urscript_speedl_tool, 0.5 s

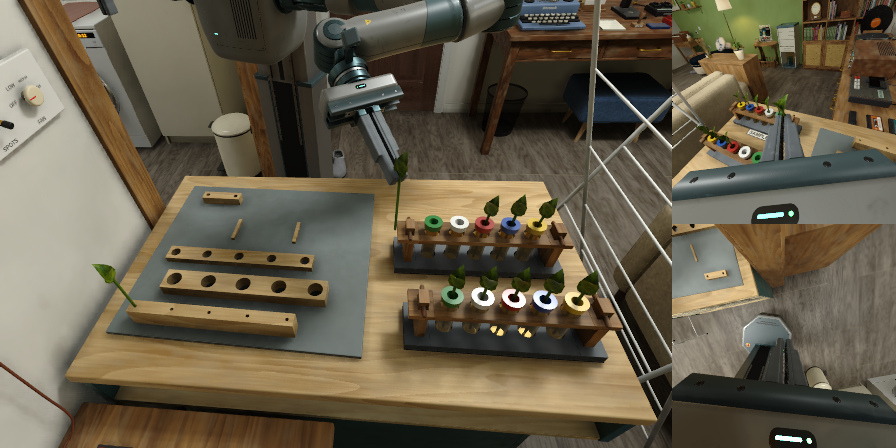R -532 225 945, 0 100 1, -90 0 43, 4. L 76 359 463, 35 47 -81, -92 0 -40, 4. Base. Camera 1485, -4 71 70, 100 5 0

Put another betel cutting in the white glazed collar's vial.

speedl(in_tool([0.000, 0.000, 0.000, 0.00, 0.00, 0.00]), a=5) # right
rq_move(241) # right
speedl(in_tool([0.007, -0.198, 0.038, 0.38, -0.01, -0.21]), a=5) # left
rq_move(242) # left
set_base([0.000, 0.000, 0.000])
